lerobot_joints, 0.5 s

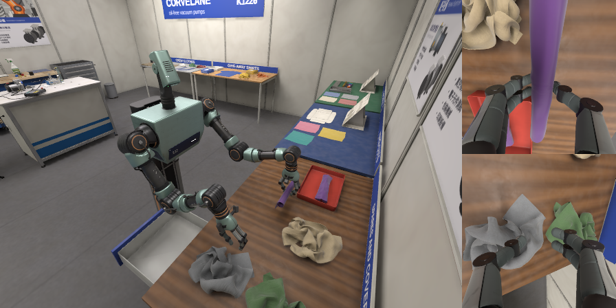R joints 21 -4 109 -4 -106 -2, 573 -216 957, 40 1 -92, 92 1 40, 40, tips 0 -29 146, 12 28 147, -12 28 146. L joints 44 -2 67 -2 -107 1, 642 223 927, 8 0 -100, -100 0 -8, 25, tips 0 27 146, 12 -15 147, -12 -16 147. Torso joints 733. Base. Camera 840 -642 1716, -46 70 -55, 84 55 -2
{"right_j1.pos": 21.1, "right_j2.pos": -4.5, "right_j3.pos": 108.5, "right_j4.pos": -4.3, "right_j5.pos": -105.6, "right_j6.pos": -1.8, "right_grip.pos": 32, "right_thumb_x.pos": 0.0, "right_thumb_y.pos": -29.0, "right_thumb_z.pos": 145.5, "right_index_x.pos": 11.5, "right_index_y.pos": 27.8, "right_index_z.pos": 146.7, "right_middle_x.pos": -11.5, "right_middle_y.pos": 28.0, "right_middle_z.pos": 146.3, "left_j1.pos": 44.3, "left_j2.pos": -1.9, "left_j3.pos": 67.3, "left_j4.pos": -1.8, "left_j5.pos": -106.8, "left_j6.pos": 0.8, "left_grip.pos": 20, "left_thumb_x.pos": 0.0, "left_thumb_y.pos": 26.9, "left_thumb_z.pos": 145.9, "left_index_x.pos": 11.5, "left_index_y.pos": -15.3, "left_index_z.pos": 147.4, "left_middle_x.pos": -11.5, "left_middle_y.pos": -16.1, "left_middle_z.pos": 147.4, "t1.pos": 733.4, "forward.pos": 0.0, "left.pos": 0.0, "turn_left.pos": 0.0}

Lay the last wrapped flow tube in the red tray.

{"right_j1.pos": 21.1, "right_j2.pos": -4.5, "right_j3.pos": 108.5, "right_j4.pos": -4.3, "right_j5.pos": -105.6, "right_j6.pos": -1.8, "right_grip.pos": 31, "right_thumb_x.pos": 0.0, "right_thumb_y.pos": -28.7, "right_thumb_z.pos": 145.5, "right_index_x.pos": 11.5, "right_index_y.pos": 28.0, "right_index_z.pos": 146.7, "right_middle_x.pos": -11.5, "right_middle_y.pos": 28.1, "right_middle_z.pos": 146.2, "left_j1.pos": 44.3, "left_j2.pos": -1.9, "left_j3.pos": 67.3, "left_j4.pos": -1.8, "left_j5.pos": -106.8, "left_j6.pos": 0.8, "left_grip.pos": 9, "left_thumb_x.pos": 0.0, "left_thumb_y.pos": 10.8, "left_thumb_z.pos": 140.9, "left_index_x.pos": 11.5, "left_index_y.pos": -2.6, "left_index_z.pos": 142.7, "left_middle_x.pos": -11.5, "left_middle_y.pos": -4.1, "left_middle_z.pos": 143.2, "t1.pos": 733.5, "forward.pos": 5.6, "left.pos": 16.3, "turn_left.pos": 0.0}
